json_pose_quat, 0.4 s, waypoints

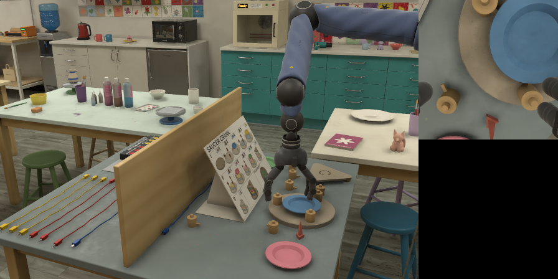R 577 31 111, -1 0 -100, -87 -49 1, 119, tips 0 -73 177, 15 69 178, -15 68 178. Base. Camera 303 1344 786, 38 -86 -34, -92 -39 -2
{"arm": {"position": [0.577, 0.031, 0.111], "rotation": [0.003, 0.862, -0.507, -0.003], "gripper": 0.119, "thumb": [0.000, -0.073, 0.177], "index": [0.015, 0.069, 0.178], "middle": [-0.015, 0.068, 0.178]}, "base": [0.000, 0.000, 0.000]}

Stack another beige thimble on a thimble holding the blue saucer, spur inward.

{"arm": {"position": [0.602, 0.108, 0.100], "rotation": [0.001, 0.883, -0.469, 0.000], "gripper": 0.091, "thumb": [0.000, -0.062, 0.177], "index": [0.015, 0.051, 0.178], "middle": [-0.015, 0.049, 0.178]}}
